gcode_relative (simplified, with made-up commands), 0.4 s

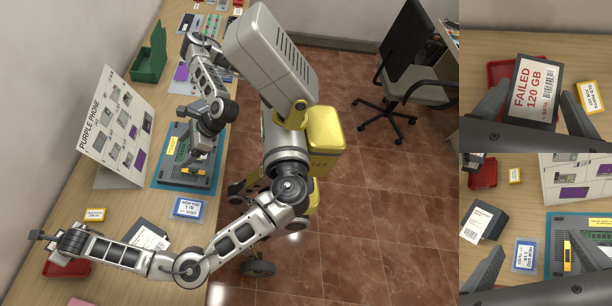R 348 58 279, 57 8 -82, 16 -99 1, 88. L 687 303 104, 55 -20 -81, -33 -95 1, 69. Base. Camera 236 531 951, -4 -58 -82, -100 -2 6

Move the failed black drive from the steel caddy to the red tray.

T1 G91 G1 X2.6 Y29.8 Z-85.9 A-0.1 B-0.6 C-7.3 S88.1
T2 G91 G1 X9.4 Y10.3 Z-43.5 A-0.2 B-0.2 C1.9 S60.8
